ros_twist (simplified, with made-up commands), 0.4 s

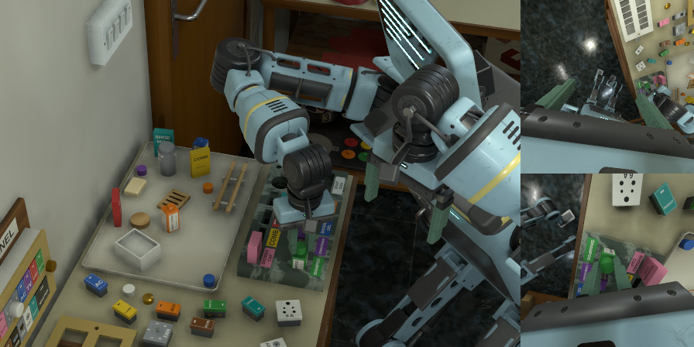R 364 -136 88, 0 0 -100, 97 -23 0, 23. L 399 159 434, 0 -1 -100, 22 -98 1, 110. Base. Camera 1053 807 1255, -40 -65 -64, -86 51 3

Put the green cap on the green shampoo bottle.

right_twist: {linear: {x: 0.000, y: 0.000, z: -0.012}, angular: {x: 0.01, y: -0.01, z: -1.26}}
right_gripper: {position: 0.017}
left_twist: {linear: {x: 0.000, y: 0.000, z: 0.000}, angular: {x: 0.00, y: 0.00, z: 0.00}}
left_gripper: {position: 0.110}
cmd_vel: {linear: {x: 0.000, y: 0.000}, angular: {z: 0.000}}
